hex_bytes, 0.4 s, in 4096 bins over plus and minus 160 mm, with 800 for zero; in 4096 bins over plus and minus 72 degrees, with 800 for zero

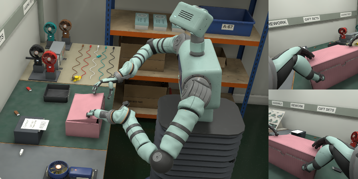R -93 1052 1599, -25 75 -61, -96 -27 7, 64, tips 12 1 104, 18 77 105, 3 79 104. L -99 1053 1407, -22 75 62, 96 27 1, 64, tips 13 -2 104, 17 -76 105, 4 -80 105. Base. Camera 1162, 4 53 85, 100 -7 0

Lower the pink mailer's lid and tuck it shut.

7AD7A38658A97E98893AE8008008008008008008007EF80B7AB85C86274D7FA77B3A18008008008017F680080980A7FF800800800
